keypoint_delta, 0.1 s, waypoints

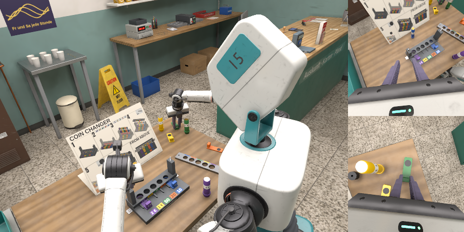R -36 854 1256, -8 96 26, 95 0 31, 23. L -216 636 577, -18 84 52, 94 0 33, 44. Base. Camera 878, -3 53 85, 100 6 0

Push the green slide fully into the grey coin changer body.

R500500500520499507479499494 B500500500
